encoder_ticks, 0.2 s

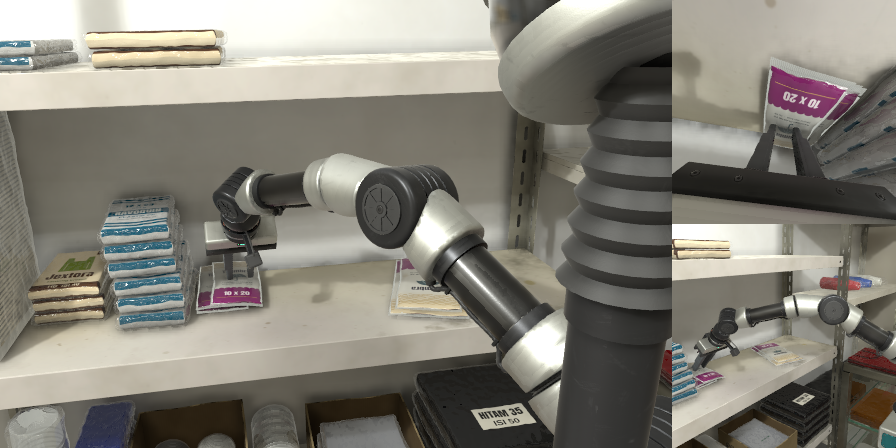R joints -28 53 8 52 -35 43 46, 752 359 1144, 64 5 -76, -7 100 0, 30. Torso joints 281. Camera -356 350 1602, 94 -16 -31, -18 -98 -2
1725,2646,2139,2638,1649,2543,2572,30,281

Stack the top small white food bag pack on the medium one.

1764,2583,2144,2765,1632,2482,2587,30,281
